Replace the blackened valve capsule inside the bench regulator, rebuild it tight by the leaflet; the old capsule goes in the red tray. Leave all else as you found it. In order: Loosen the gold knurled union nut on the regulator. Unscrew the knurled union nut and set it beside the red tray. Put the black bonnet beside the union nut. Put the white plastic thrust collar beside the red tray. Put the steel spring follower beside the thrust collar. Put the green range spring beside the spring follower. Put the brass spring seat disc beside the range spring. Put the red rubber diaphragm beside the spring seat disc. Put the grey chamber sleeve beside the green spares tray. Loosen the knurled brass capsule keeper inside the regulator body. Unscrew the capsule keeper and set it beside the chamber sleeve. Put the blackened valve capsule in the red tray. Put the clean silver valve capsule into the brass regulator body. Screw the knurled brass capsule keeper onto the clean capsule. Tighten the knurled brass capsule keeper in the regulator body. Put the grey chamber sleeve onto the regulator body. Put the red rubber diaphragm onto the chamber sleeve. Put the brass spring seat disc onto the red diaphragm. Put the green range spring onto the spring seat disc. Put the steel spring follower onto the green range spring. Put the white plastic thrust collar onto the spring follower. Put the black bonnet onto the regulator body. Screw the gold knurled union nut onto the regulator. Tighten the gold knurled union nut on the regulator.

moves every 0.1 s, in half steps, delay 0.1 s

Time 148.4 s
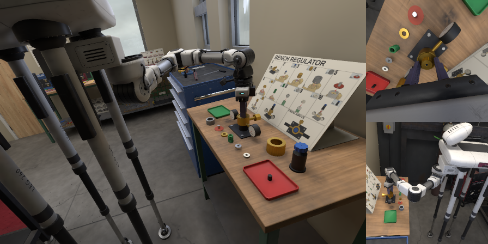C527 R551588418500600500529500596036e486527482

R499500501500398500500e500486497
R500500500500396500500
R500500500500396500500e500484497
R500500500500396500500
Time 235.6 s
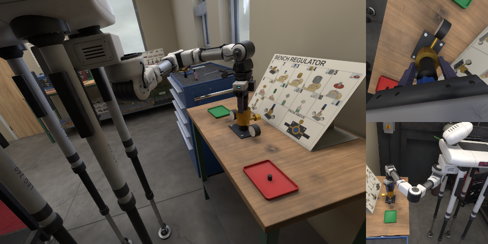C527 R551582418500600501563499578058e487528482

R503500500497608500500
R501500499497608500500e499512501
R501500499499608501500
R501500501499608501500e500506500
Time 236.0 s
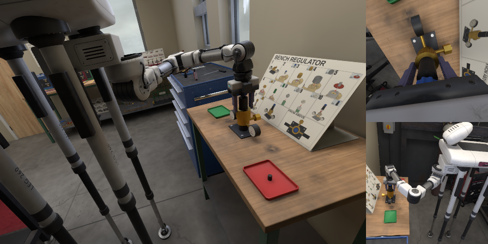C527 R551582418500600500600499507058e486531482

R501500501499606501500
R501500501499594501500
R501500499500582500500e505504497
R501500499500576500500
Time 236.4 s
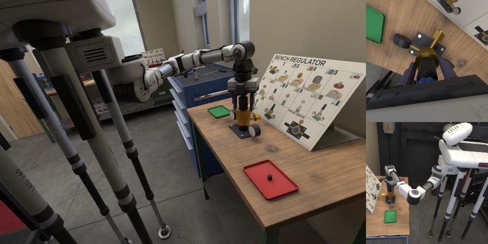C527 R551582418500600499579500438058e487533482

R501500499500576500500
R500500500500576500500e500504500
R501500499499582499500
R500500500501580501500
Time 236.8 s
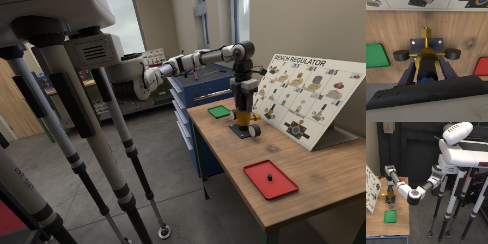C527 R551582418501600500536500407058e487534482

R500500500500572500490e499500501
R500500500501548501490
R499500499501520501490
hold
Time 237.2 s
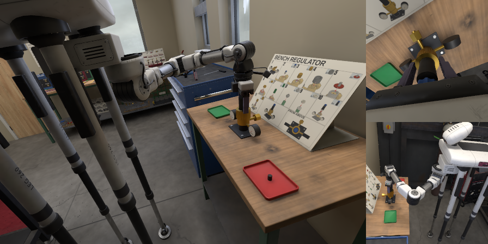C527 R551582418500600500495500400058e487535482

hold
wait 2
R500500500500518500500
R500500500500534500500
R500500500500542500500
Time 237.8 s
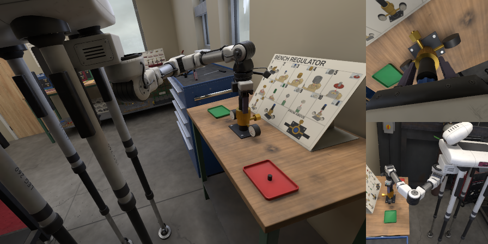C527 R551582418500600500490500401058e487535482

R500500500501542501500
R500500500500530500500
hold
hold
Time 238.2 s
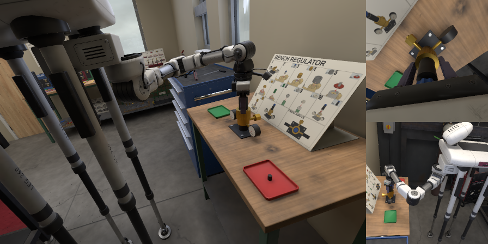C527 R551582418500600500466500406058e487536481

R500500500500502500513
hold
hold
hold
hold
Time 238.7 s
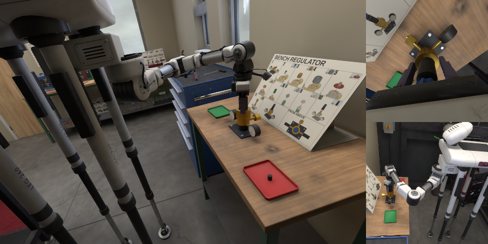C527 R551582418500600500465500406068e487536482

hold
R500496500499500501539
R500480500
R500460500
